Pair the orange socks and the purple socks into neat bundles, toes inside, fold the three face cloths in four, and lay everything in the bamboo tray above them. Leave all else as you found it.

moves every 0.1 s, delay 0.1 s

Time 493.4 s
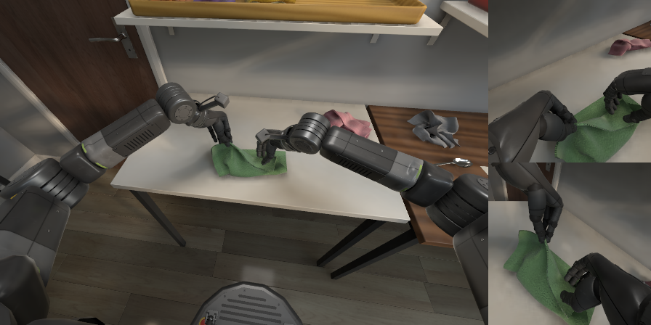C551 R515621352475597495476499597028t515525625i521569625m504567625r487567622l473569610e599579286 L487614362532593481479487403000t514460625i520451625m504449625r487453621l473451610e405584301 E508546

R506486496503498499500 L502503506494498504500
R508486496503498499500 L502504506494498505500
R508486496504499499500 L502505506494498505500
R508488496504499499500 L502505507493498505500
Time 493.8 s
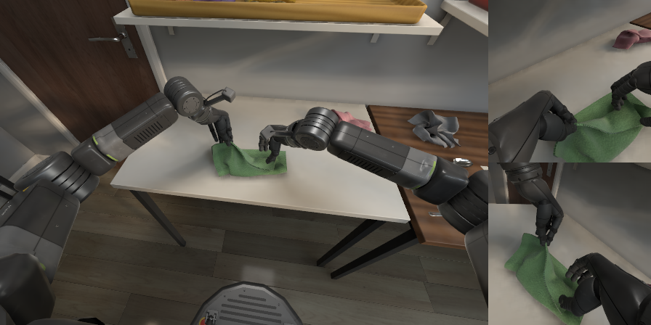C551 R517616351477597498474495596035t515522624i521572625m504572625r487572622l472574610e602576285 L487616364527593473483477404000t514460625i520451625m504449625r487453621l473451610e410582305 E508546

R509490496504499499500 L502506506492498505500
R509492495505499499500 L502505506492498505500
R509493493505500499500 L501506505493498505500
R509495490505500498500 L501506506493499504500
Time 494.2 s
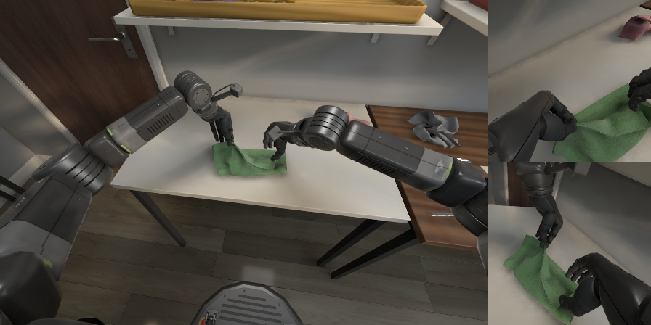C551 R521613350478597504473490596036t515522624i521572625m504572625r487572622l472574610e606576282 L488619367522591464487466407000t514459625i520451625m504449625r487453621l473451610e417581308 E508546

R509495489506500498500 L501507505492499504500
R508496487506500498500 L501507504492499504500
R508497486507500499500 L502506504493499504500
R507497486506500499500 L501506504494499504500
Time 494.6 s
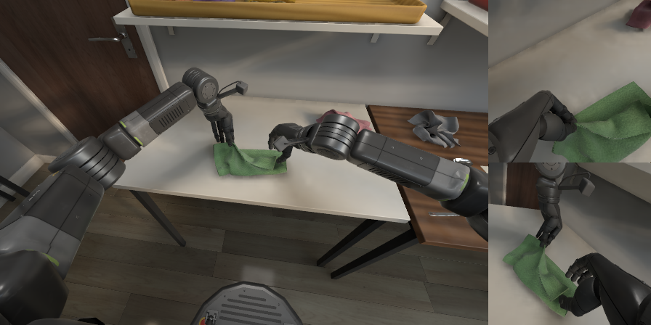C551 R524611346480597512472483595036t515522624i521572625m504572625r487572622l472574610e610576278 L488622368517588455491456411000t514459625i520451625m504449625r487453621l473451610e424579311 E508546

R507498486506500499500 L501506503494500504500
R505498487506500498500 L501505502494500503500
R505499488505500498500 L500505502495500502500
hold
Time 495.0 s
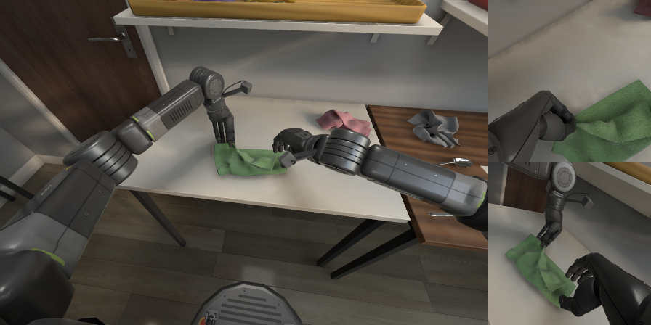C551 R526611341482596520472475593036t515522624i521572625m504572625r487572622l472574610e613578274 L488624370514584448493448415000t514459625i520450625m504449625r487453621l473451610e430578313 E508546

R501499497501500500500
hold
L500499499
hold
hold
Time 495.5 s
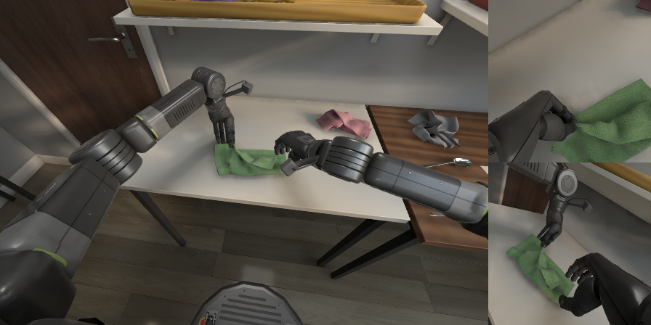C551 R527611340482596522472474592036t515522624i521572625m504572625r487572622l472574610e614578273 L488625370513584447493447415000t514459625i520450625m504449625r487453621l473451610e430578313 E508546

R500499500501497500500
R501499501503494501500
R502500502504491501500
R502500502504490501500e508494493
R501501502504489501500
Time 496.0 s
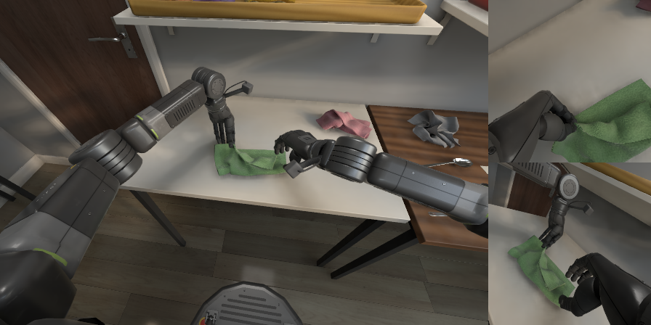C551 R528611341480595523464471589036t515522624i521572625m504572625r487572622l472574610e616577271 L488625370513584447493447415000t514459625i520450625m504449625r487453621l473451610e430578313 E508546

R501501503504488502500
R501503503504487502500
R501503504504487502500
R501505504505486501500
